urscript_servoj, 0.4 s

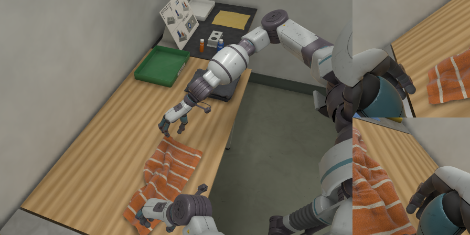R joints 97 67 -107 113 46 -29 39, 644 -263 93, 8 4 -100, 85 52 9, 39, tips 22 29 153, 30 88 155, 6 88 154. L joints 63 67 -61 132 38 -67 57, 568 232 176, 2 -1 -100, -99 17 -2, 51, tips 22 -22 153, 30 -93 155, 6 -93 154. Torso joints 514. Base. Camera 398 674 1136, 17 -69 -70, -97 -24 0
servoj([1.6868, 1.1635, -1.8756, 1.9745, 0.8075, -0.5076, 0.6720]) # right
rq_move(171) # right
set_thumb([0.022, 0.029, 0.153]) # right
set_index([0.030, 0.088, 0.155]) # right
set_middle([0.006, 0.088, 0.154]) # right
servoj([1.0988, 1.1776, -1.0704, 2.3053, 0.6643, -1.1722, 0.9964]) # left
rq_move(146) # left
set_thumb([0.022, -0.022, 0.153]) # left
set_index([0.030, -0.093, 0.155]) # left
set_middle([0.006, -0.093, 0.154]) # left
set_torso([0.514])
set_base([0.000, 0.000, 0.0000])

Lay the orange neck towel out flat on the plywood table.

servoj([1.8196, 1.1957, -2.0149, 1.9820, 1.1694, -0.3989, 0.2088]) # right
servoj([1.0944, 1.1195, -1.0841, 2.2282, 0.6439, -1.1221, 0.9337]) # left
rq_move(173) # left
set_thumb([0.022, -0.030, 0.152]) # left
set_index([0.030, -0.086, 0.154]) # left
set_middle([0.006, -0.088, 0.154]) # left
